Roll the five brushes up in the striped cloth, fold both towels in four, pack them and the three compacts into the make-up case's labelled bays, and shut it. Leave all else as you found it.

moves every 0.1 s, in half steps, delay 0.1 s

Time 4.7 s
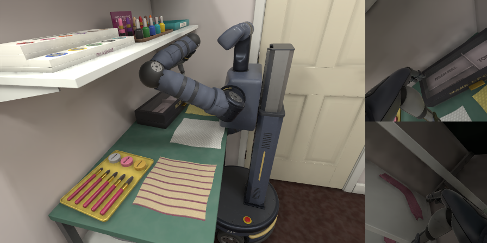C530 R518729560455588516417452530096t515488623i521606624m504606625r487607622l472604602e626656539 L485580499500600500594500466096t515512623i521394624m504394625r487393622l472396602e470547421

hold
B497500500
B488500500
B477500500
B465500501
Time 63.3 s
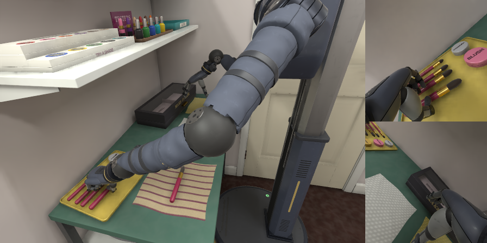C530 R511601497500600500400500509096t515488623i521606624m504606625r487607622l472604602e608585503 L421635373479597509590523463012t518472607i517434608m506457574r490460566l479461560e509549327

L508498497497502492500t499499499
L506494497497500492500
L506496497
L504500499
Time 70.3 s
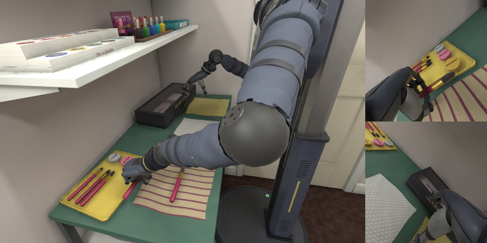C530 R511601497500600500400500509096t515488623i521606624m504606625r487607622l472604602e608585503 L454629374483598506592518466004t518467606i518440608m507456565r490458557l478459552e523540310

L565502508503496508500
L565502508503496508500
L565502508503498508500
L564502507504498510500
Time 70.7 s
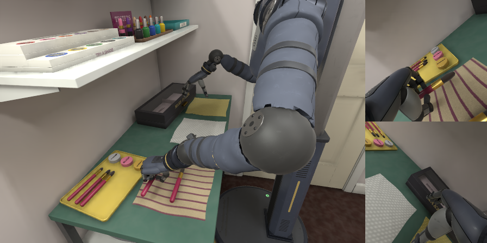C530 R511601497500600500400500509096t515488623i521606624m504606625r487607622l472604602e608585503 L467629376477597508592524469004t518467606i518440608m507456565r490458557l478459552e531541307

L564504504504496510500
L564506501504496510500t499498499i501505497
L557510500503498508500
L548512500503498508500
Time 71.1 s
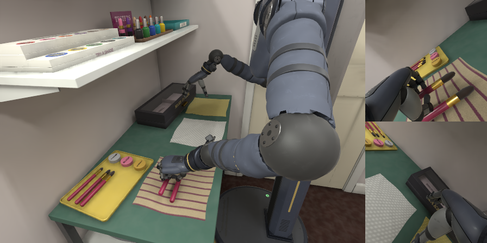C530 R511601497500600500400500509096t515488623i521606624m504606625r487607622l472604602e608585503 L481630377470595510591532472004t518467606i518440608m507456565r490458557l478459552e537542305

L537510500501498507500e510508501
L527508501501498504500
L513504501
L506502500500500500500t500497498
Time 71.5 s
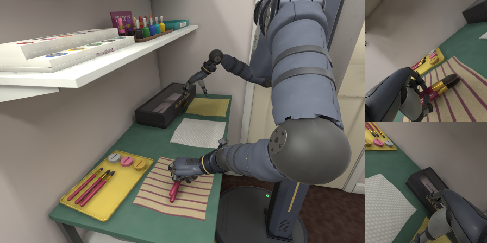C530 R511601497500600500400500509096t515488623i521606624m504606625r487607622l472604602e608585503 L489632377465593511589537474004t517467606i518442607m507456565r490458557l478459552e540544305

Li500504499
hold
L500502500
L500504500
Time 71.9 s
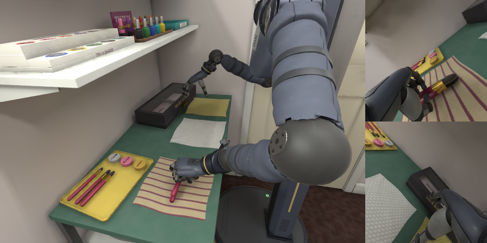C530 R511601497500600500400500509096t515488623i521606624m504606625r487607622l472604602e608585503 L489632377464593511589537474003t517467606i518441607m507456565r490458557l478459552e540544305

L500508500500502500500
L501512499
L501516499
L503514500
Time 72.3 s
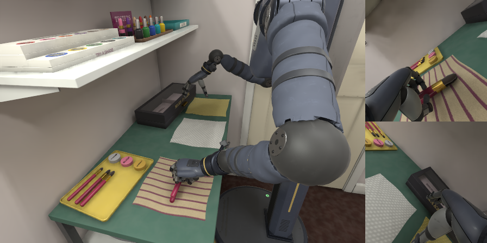C530 R511601497500600500400500509096t515488623i521606624m504606625r487607622l472604602e608585503 L489633377465593511589537473003t517467606i518441607m507456565r490458557l478459552e540545305

L501512501
L500510500500502500500
L500506500
hold
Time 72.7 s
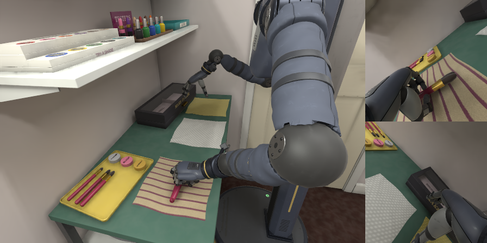C530 R511601497500600500400500509096t515488623i521606624m504606625r487607622l472604602e608585503 L490636377465593511589537473003t517467606i518441607m507456565r490458557l478459552e541547306

hold
Lt501498499i501503499
Lt500499500i500501500
L500500500t500501500i500499500
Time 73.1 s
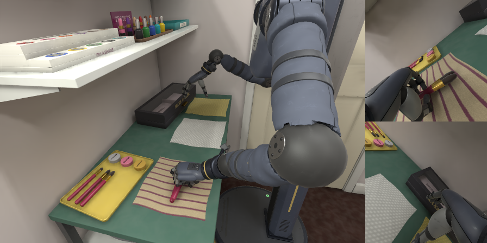C530 R511601497500600500400500509096t515488623i521606624m504606625r487607622l472604602e608585503 L490636377465593512589537472004t517467607i518441608m507456565r490458557l478459552e541547306

Lt500503501i500498500
Lt500504500i500497500
Lt500504501i500497500
Lt500502499i499496500m500500502r500500501l500501501
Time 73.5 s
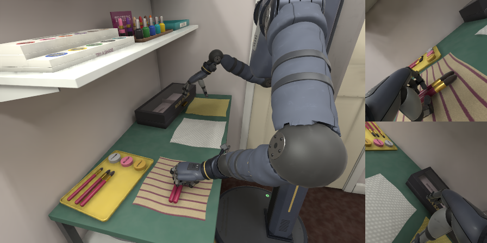C530 R511601497500600500400500509096t515488623i521606624m504606625r487607622l472604602e608585503 L490636377465593512589537472009t517471607i518438608m507456565r490458557l478459552e541547306

Lt500500499m500501505r500501502l501502503
Lm500500506r500502506l501503503
Lm500500506l500501505
Lm500500505r500500504l500500504
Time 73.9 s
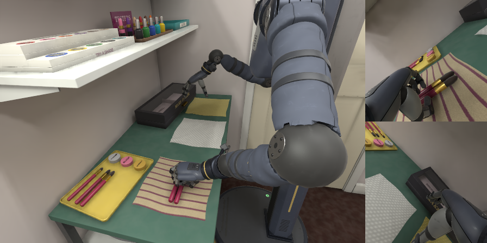C530 R511601497500600500400500509096t515488623i521606624m504606625r487607622l472604602e608585503 L490636377465593512589537472010t517471606i518435608m507456570r490460561l479461555e541547306

Lr500499503
Lr500500502l501500502
L500496500r500500502
L500480500l500500501
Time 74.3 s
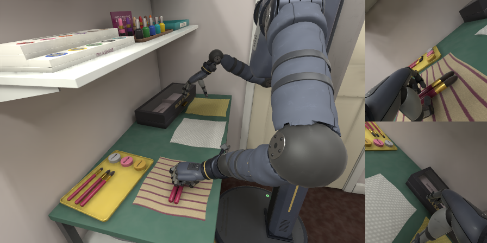C530 R511601497500600500400500509096t515488623i521606624m504606625r487607622l472604602e608585503 L490636377465593512589537472010t517471606i517435608m507457574r490459565l479461559e541547306

L500462500
L492462500
L477474500499500499500
L453482499499502496500
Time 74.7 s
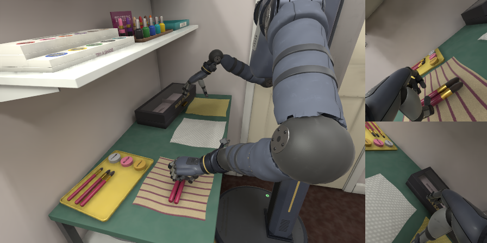C530 R511601497500600500400500509096t515488623i521606624m504606625r487607622l472604602e608585503 L488630377465593511589537472010t517471606i517435608m507457574r490459566l479461559e540543304

L431484499499502496500
L412488498499502496500
L402492499499504493500
L398492498499504493500e458500517
